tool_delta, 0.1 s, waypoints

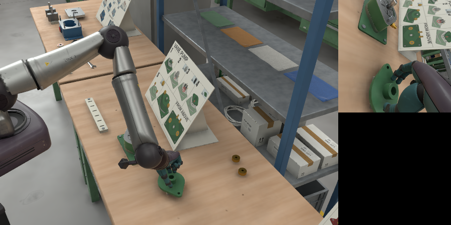R 11 882 843, 33 95 -3, 10 0 100, 50, tips 15 14 124, 23 79 126, 6 79 125, -10 41 65, -21 39 59. Base. Camera 927, 0 59 81, 100 -1 0

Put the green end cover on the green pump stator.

R500500500500501500484t500508500i500491500m500491500r500500500l500500500 B500500500
